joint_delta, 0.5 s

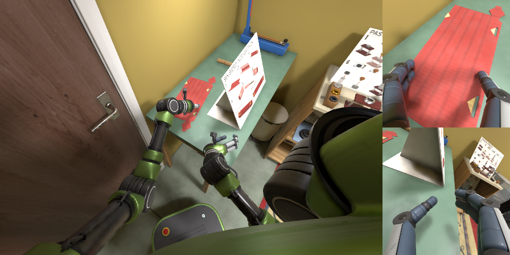R joints -24 -34 140 -38 -68 124, 369 -306 884, 42 -84 -34, -65 -54 53, 34, tips 0 -26 146, 12 25 146, -12 25 147. L joints -33 28 76 35 -61 78, 662 -199 839, 66 -23 -71, -38 -92 -6, 121, tips 0 70 145, 12 -67 147, -12 -69 146. Torso joints 531. Base. Head -20 57. Camera 97 -25 1523, 51 -19 -84, -34 -94 0

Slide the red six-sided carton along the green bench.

R501501500501500498501i500499500m500499500 L466376702392442683497t500498501i500499500m500502501 B500500500 E499500
